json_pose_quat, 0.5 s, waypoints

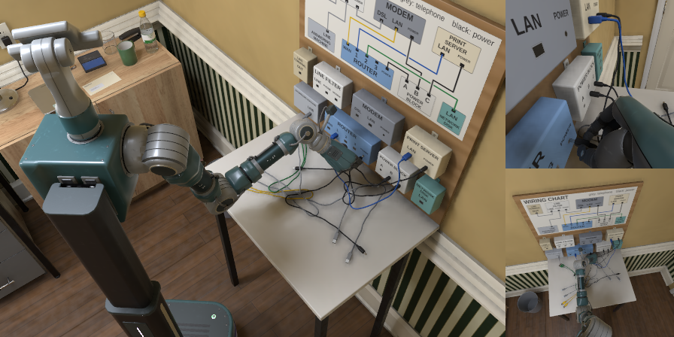R 368 -654 115, 42 -51 -75, -77 -64 0, 0, tips 17 36 124, 16 57 125, 7 45 62, -10 43 55, -22 42 50. Base. Camera -626 -485 1248, 64 11 -76, 8 -99 -8
{"arm": {"position": [0.368, -0.654, 0.115], "rotation": [0.149, 0.846, -0.399, 0.321], "gripper": 0.000, "thumb": [0.017, 0.036, 0.124], "index": [0.016, 0.057, 0.125], "middle": [0.007, 0.045, 0.062], "ring": [-0.010, 0.043, 0.055], "little": [-0.022, 0.042, 0.050]}, "base": [0.000, 0.000, 0.000]}

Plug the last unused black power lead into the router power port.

{"arm": {"position": [0.370, -0.655, 0.115], "thumb": [0.018, 0.044, 0.121], "index": [0.017, 0.048, 0.122], "ring": [-0.011, 0.044, 0.055]}}
